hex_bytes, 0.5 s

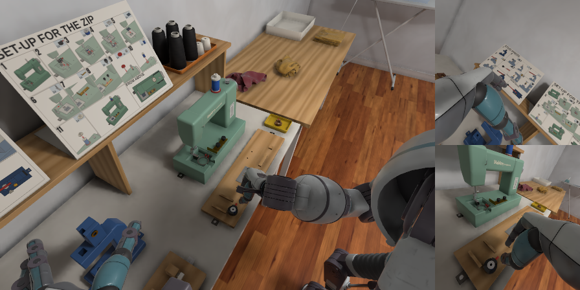R 101 770 498, -29 96 4, 12 0 99, 9, tips 21 37 153, 24 79 155, 8 55 93. L -201 395 168, -33 32 89, 95 9 31, 119, tips 21 13 152, 30 -130 154, 6 -130 154. Base. Camera 850, 1 72 69, 100 -1 0

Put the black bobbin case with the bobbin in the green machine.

8396938D680E7F1828EA3800800800800800800800800800800800800800800800000800800800800800800800800800800800800
